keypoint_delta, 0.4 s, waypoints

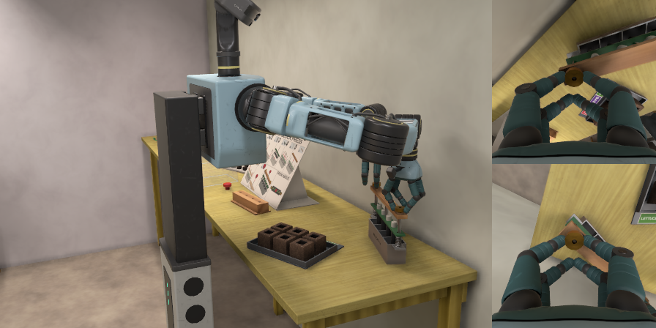R 419 444 1244, 0 100 0, -72 0 69, 20, tips 19 -17 131, 19 19 131, -19 6 127, -19 -7 127. L 389 444 1477, 0 100 0, -31 0 -95, 19, tips 19 18 130, 19 -18 130, -19 -7 126, -19 5 126. Base. Camera 622, -1 24 97, 100 4 0

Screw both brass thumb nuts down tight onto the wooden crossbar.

R503500497485500508514500493t500511496i500484494m500497499r500502499 L501500504501500516499500485t500483493i500525488m500512494r500488494 B500500500
